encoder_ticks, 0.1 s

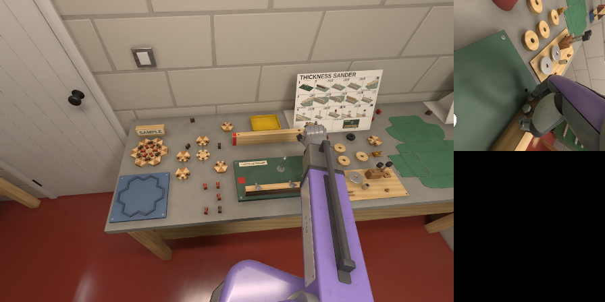R joints -7 81 87 -21 -95 63, 554 12 48, -51 17 -84, 34 -86 -39, 17, tips 15 24 122, 15 77 123, 6 35 85, -9 31 78, -18 32 69. Torso joints 697. Base. Camera 27 196 829, 57 20 -80, 33 -94 0
1973,2966,87,1814,963,2766,17,15,24,122,15,77,123,6,35,85,-9,31,78,-18,32,69,697,0,0,2048

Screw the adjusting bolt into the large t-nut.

1982,2967,88,1832,958,2752,17,15,26,122,15,75,123,6,36,87,-9,31,77,-18,32,70,697,0,0,2048
